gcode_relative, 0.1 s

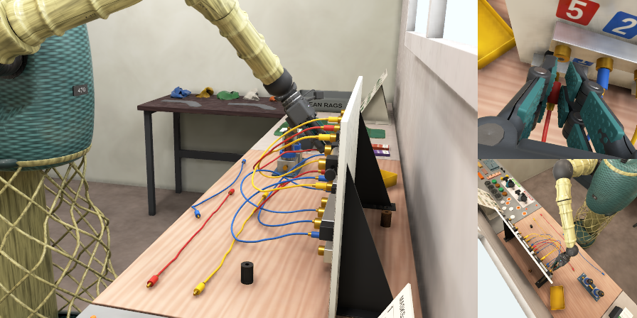R 837 287 184, 64 4 -76, 6 -100 0, 13. Camera 1089 -1113 527, -34 90 -27, 94 35 0

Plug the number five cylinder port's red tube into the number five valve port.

G91 G1 X0.7 Y-0.2 Z-0.2 A0.0 B0.0 C0.0 S0.0
